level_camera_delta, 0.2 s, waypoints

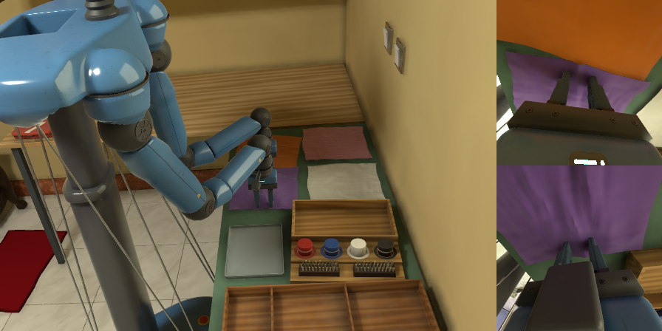R -33 1005 1314, 0 100 0, 100 0 -5, 34. L -25 1005 1507, 0 100 0, 100 0 -4, 36. Base. Camera 1798, -5 54 84, 100 9 0

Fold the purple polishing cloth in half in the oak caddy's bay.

R500502500500500500490 L501501500499500500488 B500500500
